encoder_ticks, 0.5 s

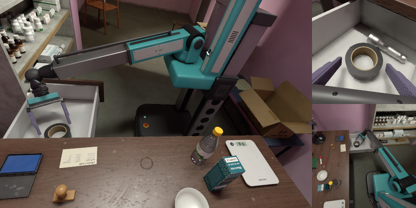R joints -13 75 343 43 -91 68, 768 357 57, -35 61 -71, 87 50 0, 126. Torso joints 536. Camera 471 927 796, -24 -70 -67, -97 15 19
1897,2905,343,2534,1013,2822,126,536

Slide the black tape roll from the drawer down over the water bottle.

1873,2880,343,2540,1047,2822,126,536
